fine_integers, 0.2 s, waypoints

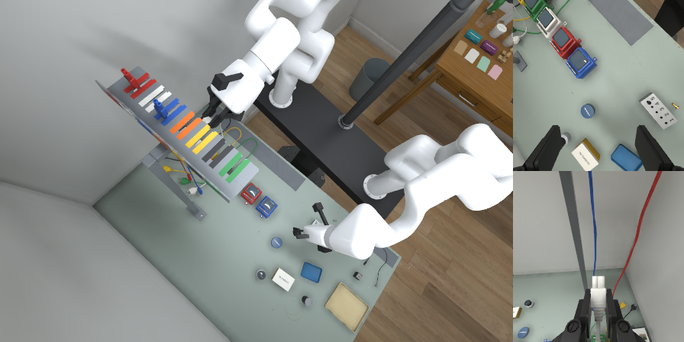R 574 -237 550, 88 -2 -48, -1 -100 2, 18. L 514 192 205, 5 -34 -94, -80 55 -24, 89. Camera 760 20 1115, -28 -13 -95, -71 70 11
57429,-23699,54990,26803,15,15909,1781,51380,19178,20487,13541,-26649,4998,8900

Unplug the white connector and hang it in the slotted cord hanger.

58703,-24806,60559,26086,289,17713,0,51376,19181,20489,13540,-26646,4999,8900
